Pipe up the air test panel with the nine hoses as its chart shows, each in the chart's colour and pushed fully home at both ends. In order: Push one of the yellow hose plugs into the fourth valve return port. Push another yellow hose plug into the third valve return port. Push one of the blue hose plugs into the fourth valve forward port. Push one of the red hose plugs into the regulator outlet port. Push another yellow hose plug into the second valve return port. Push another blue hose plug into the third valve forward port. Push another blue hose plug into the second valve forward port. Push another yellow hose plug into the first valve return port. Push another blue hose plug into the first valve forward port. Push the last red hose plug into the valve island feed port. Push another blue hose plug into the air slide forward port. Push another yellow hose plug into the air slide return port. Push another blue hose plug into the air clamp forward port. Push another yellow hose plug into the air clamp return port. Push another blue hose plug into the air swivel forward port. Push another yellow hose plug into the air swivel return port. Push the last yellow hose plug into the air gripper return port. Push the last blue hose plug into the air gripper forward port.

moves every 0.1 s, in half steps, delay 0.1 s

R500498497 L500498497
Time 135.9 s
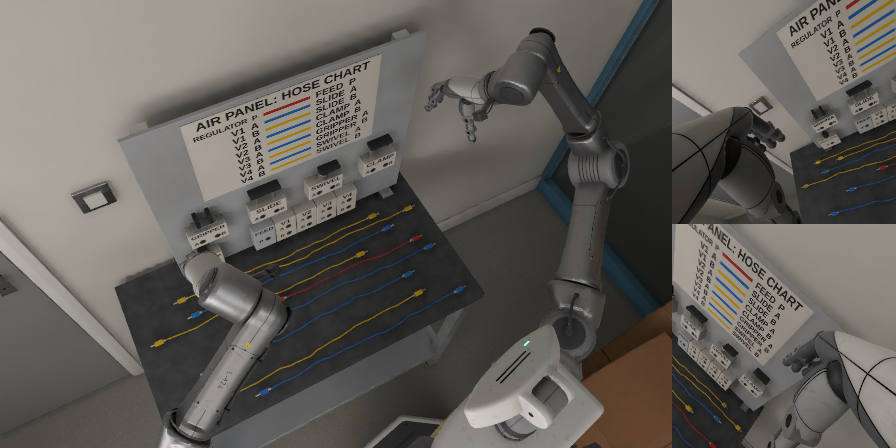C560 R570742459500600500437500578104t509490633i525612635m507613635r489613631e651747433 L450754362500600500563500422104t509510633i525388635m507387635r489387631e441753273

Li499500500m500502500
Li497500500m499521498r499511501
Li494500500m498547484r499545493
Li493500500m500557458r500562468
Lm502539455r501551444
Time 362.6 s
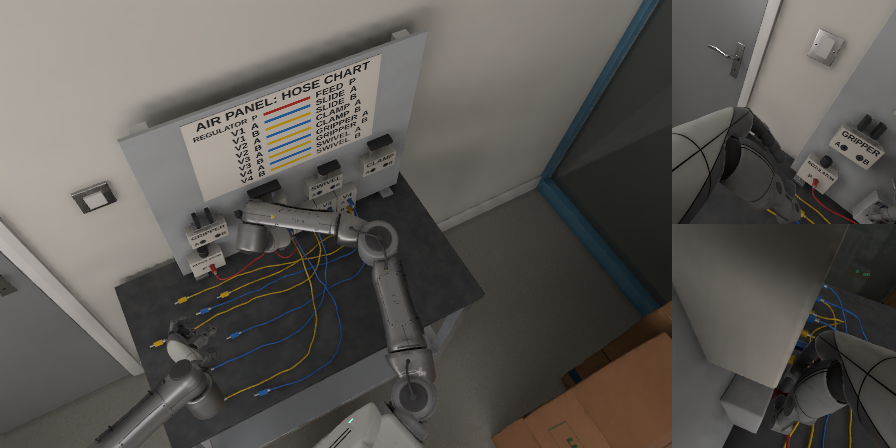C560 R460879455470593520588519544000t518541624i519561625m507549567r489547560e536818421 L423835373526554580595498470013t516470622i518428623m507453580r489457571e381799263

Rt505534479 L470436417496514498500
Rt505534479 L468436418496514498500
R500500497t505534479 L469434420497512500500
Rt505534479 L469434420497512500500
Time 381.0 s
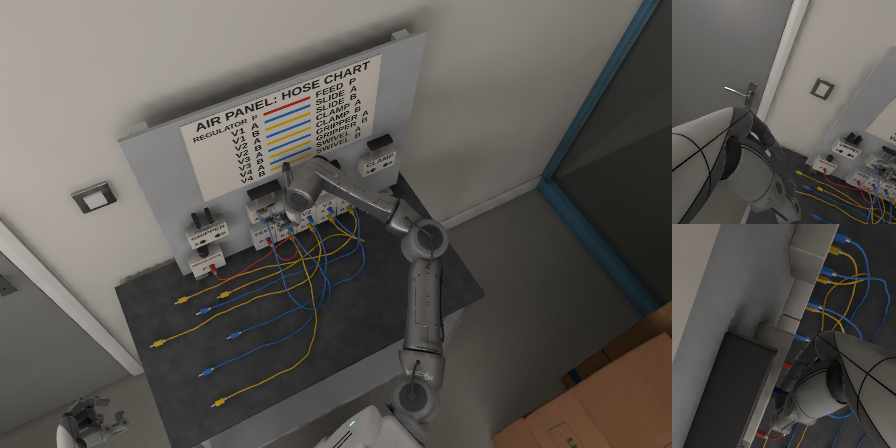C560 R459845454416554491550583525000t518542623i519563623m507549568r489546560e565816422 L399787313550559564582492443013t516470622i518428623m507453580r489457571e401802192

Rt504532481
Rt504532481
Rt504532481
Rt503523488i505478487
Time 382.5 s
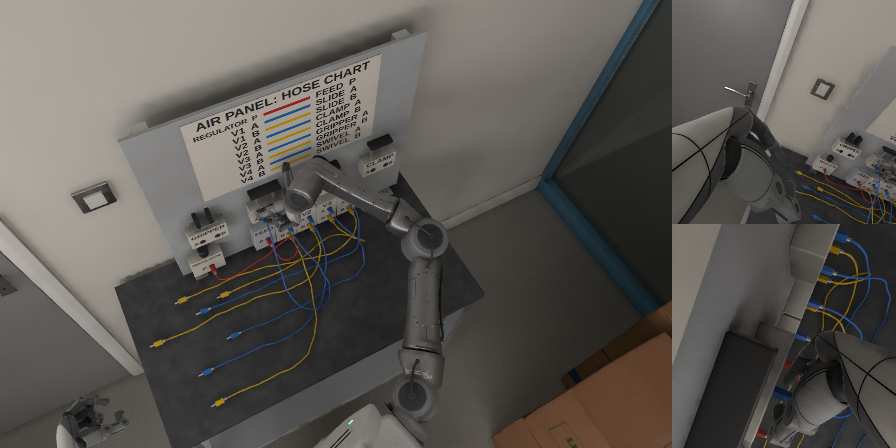C560 R458845454416554491550583525015t516530622i517574623m507548574r489545566e566816422 L399787313550559564582492443013t516470622i518428623m507453580r489457571e401802192

Rm500499504
hold
Rm500500502
R506496498
R512494496
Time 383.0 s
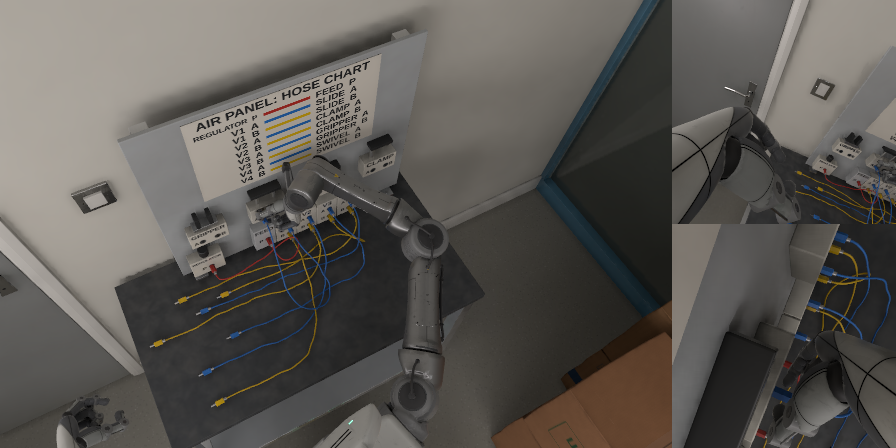C560 R458845454416554491550583525013t516530622i518571623m507547580r489543571e566816422 L399787313550559564582492443013t516470622i518428623m507453580r489457571e401802192

R521488491
R525482483502498499500
R528476468504492499500
R528472452509486498500
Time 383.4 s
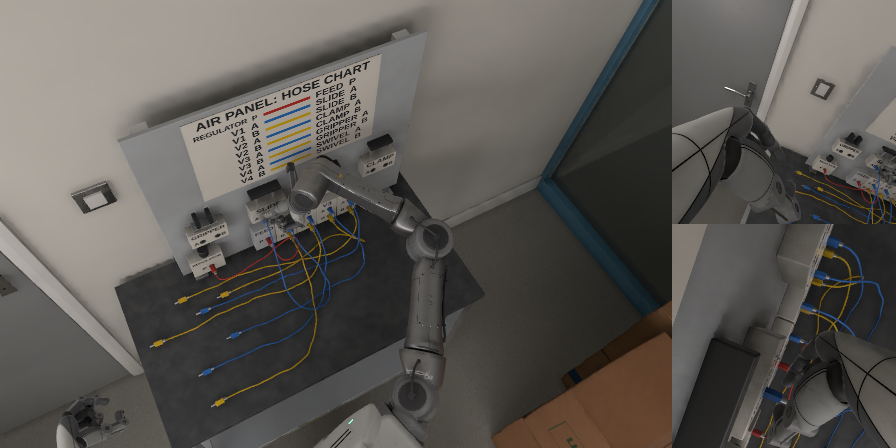C560 R462843452416554491550582526013t516530622i518571623m507547580r489543571e569815422 L399787313550559564582492443013t516470622i518428623m507453580r489457571e401802192

R522470434513482497500
R513472420516476495500
R504478412518472493500
R497484410521470494500
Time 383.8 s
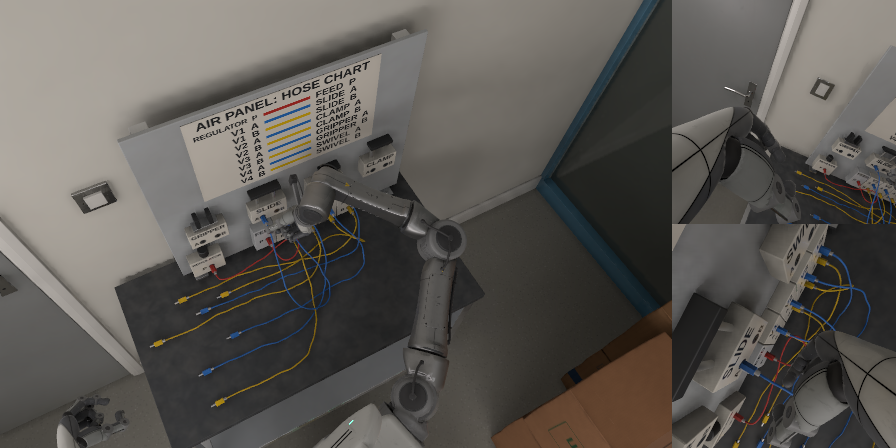C560 R466837438419557486548578540013t516530622i518571623m507547580r489543571e576811420 L399787313550559564582492443013t516470622i518428623m507453580r489457571e401802192

R488492408521468494500
R483496408521468494500
R480502408519468495500
R476508409519468495500e463484502
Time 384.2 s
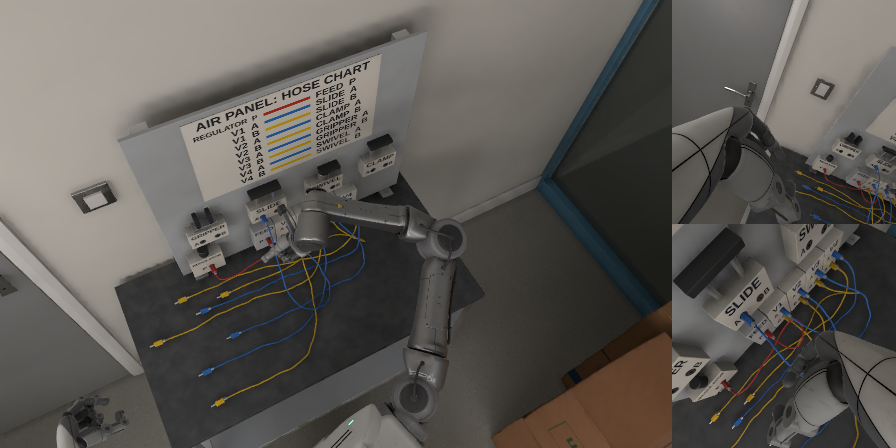C560 R464836418426563478539568562013t516530622i518571623m507547580r489543571e574808419 L399787313550559564582492443013t516470622i518428623m507453580r489457571e401802192

R475512410521470494500
R473514412521470494500
R473520414521470494500
R473524414521468494500
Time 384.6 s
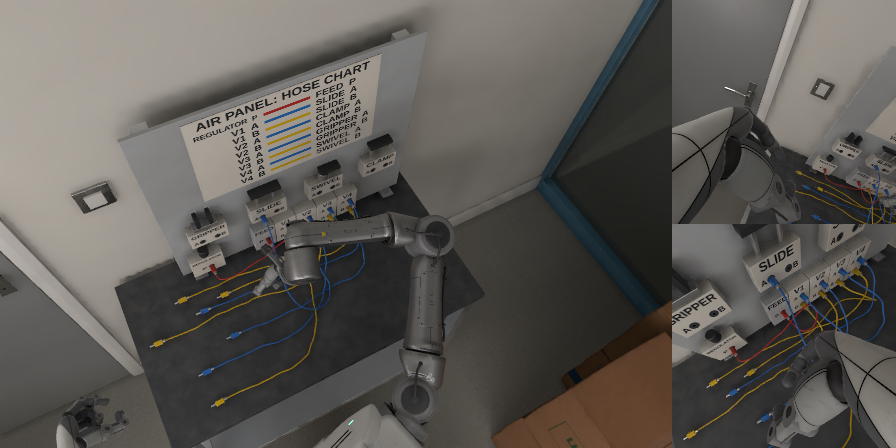C560 R459839399434570472525555580013t516530622i518571623m507547580r489543571e564804419 L399787313550559564582492443013t516470622i518428623m507453580r489457571e401802192

R472528417519468495500
R472532417519470495500
R474536419521470494500
R472538420521470494500e418490486
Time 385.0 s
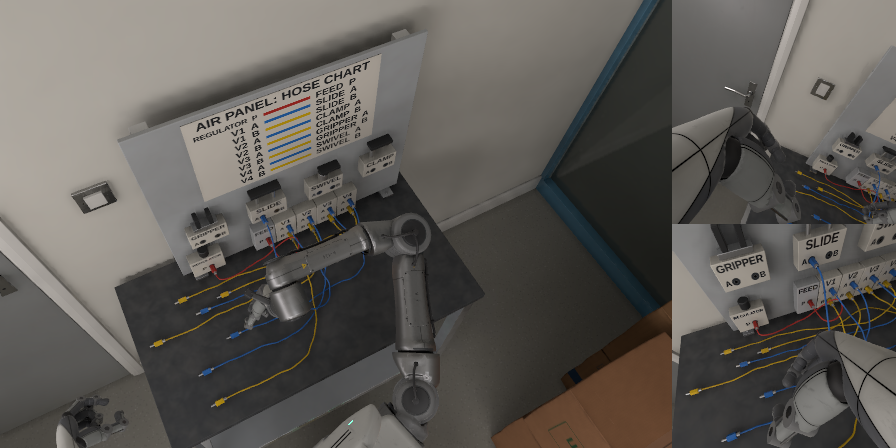C560 R452845380445578470507541591013t516530622i518571623m507547580r489543571e549803419 L399787313550559564582492443013t516470622i518428623m507453580r489457571e401802192

R473544424519470495500
R474548426520470497500
R475554430522470495500
R474558436521470494500
